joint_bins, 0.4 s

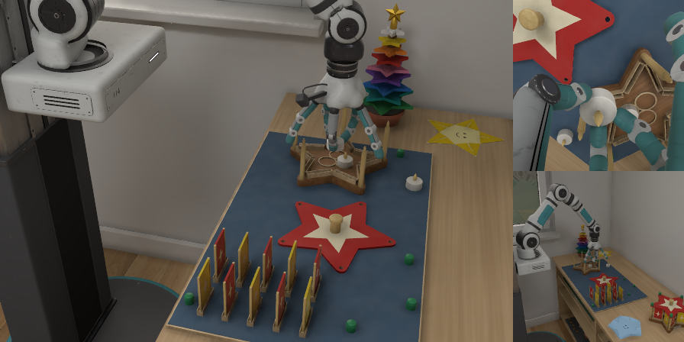R joints -12 35 106 0 39 -74, 571 108 917, 0 -1 -100, 6 100 -1, 30, tips 0 -24 146, 90 -29 145, 13 19 147, -13 18 146, -94 -30 143. Torso joints 725. Base. Camera 691 -1012 1561, -21 81 -54, 97 25 0

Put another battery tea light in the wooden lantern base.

95 137 122 130 125 128 25 128 128 128 128 128 128 128 128 128 128 128 128 128 128 128 128 128 128 128
